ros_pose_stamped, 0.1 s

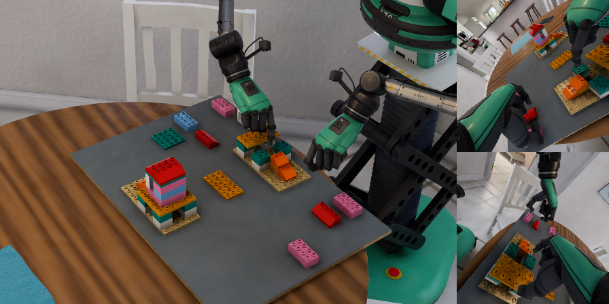R 478 -40 98, 0 6 -100, 1 100 6, 52, tips 17 1 125, 15 92 125, 6 44 74, -10 40 66, -22 40 58. L 434 154 97, 0 0 -100, -100 -1 0, 23, tips 16 -20 106, 17 -73 107, 6 -43 74, -10 -40 66, -21 -39 60. Base. Camera 1376 1079 1162, -46 -64 -62, -81 58 1
right_pose: {position: {x: 0.4779, y: -0.0400, z: 0.0979}, orientation: {x: 0.005, y: 1.000, z: 0.031, w: 0.002}}
right_gripper: {position: 0.0518}
right_thumb: {thumb_x: 0.0166, thumb_y: 0.0011, thumb_z: 0.1247}
right_index: {index_x: 0.0153, index_y: 0.0922, index_z: 0.1253}
right_middle: {middle_x: 0.0063, middle_y: 0.0436, middle_z: 0.0740}
right_ring: {ring_x: -0.0101, ring_y: 0.0405, ring_z: 0.0655}
right_little: {little_x: -0.0217, little_y: 0.0398, little_z: 0.0579}
left_pose: {position: {x: 0.4337, y: 0.1543, z: 0.0973}, orientation: {x: -0.709, y: 0.705, z: -0.001, w: 0.000}}
left_gripper: {position: 0.0231}
left_thumb: {thumb_x: 0.0162, thumb_y: -0.0202, thumb_z: 0.1064}
left_index: {index_x: 0.0167, index_y: -0.0734, index_z: 0.1073}
left_middle: {middle_x: 0.0063, middle_y: -0.0434, middle_z: 0.0742}
left_ring: {ring_x: -0.0098, ring_y: -0.0403, ring_z: 0.0662}
left_little: {little_x: -0.0213, little_y: -0.0392, little_z: 0.0598}
base: {forward: 0.0000, left: 0.0000, turn_left: 0.000}

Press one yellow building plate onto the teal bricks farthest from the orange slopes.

right_pose: {position: {x: 0.4913, y: -0.0225, z: 0.0926}, orientation: {x: 0.009, y: 0.998, z: 0.058, w: 0.002}}
right_gripper: {position: 0.0519}
right_thumb: {thumb_x: 0.0148, thumb_y: 0.0009, thumb_z: 0.1244}
right_index: {index_x: 0.0154, index_y: 0.0922, index_z: 0.1253}
right_middle: {middle_x: 0.0063, middle_y: 0.0437, middle_z: 0.0736}
right_ring: {ring_x: -0.0099, ring_y: 0.0402, ring_z: 0.0654}
right_little: {little_x: -0.0217, little_y: 0.0399, little_z: 0.0589}
left_pose: {position: {x: 0.4340, y: 0.1544, z: 0.0967}, orientation: {x: -0.709, y: 0.705, z: 0.000, w: 0.000}}
left_gripper: {position: 0.0232}
left_thumb: {thumb_x: 0.0162, thumb_y: -0.0201, thumb_z: 0.1064}
left_index: {index_x: 0.0166, index_y: -0.0728, index_z: 0.1073}
left_middle: {middle_x: 0.0065, middle_y: -0.0434, middle_z: 0.0744}
left_ring: {ring_x: -0.0099, ring_y: -0.0404, ring_z: 0.0663}
left_little: {little_x: -0.0207, little_y: -0.0392, little_z: 0.0597}
